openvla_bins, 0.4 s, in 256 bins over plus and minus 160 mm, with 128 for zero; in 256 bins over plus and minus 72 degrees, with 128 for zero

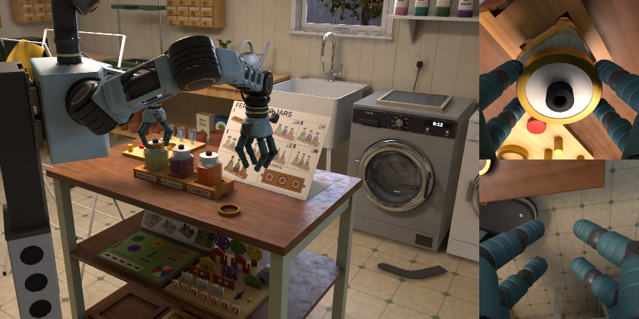R 44 10 1295, -1 94 34, 76 22 -61, 22, tips 19 -19 131, 19 19 131, -19 19 131, -19 -19 131. L -315 -64 1777, -1 94 34, -93 12 -35, 55, tips 20 35 131, 19 -36 131, -19 -36 131, -19 37 131. Base. Camera 678, 1 -94 -34

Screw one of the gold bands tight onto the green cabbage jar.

128 128 128 128 128 128 51 128 128 128 128 128 128 128 128 128 128 128 128 128 124 126 128 128 128 143 129 136 128 128 114 129 128 113 130 128 141 129 128 128 128
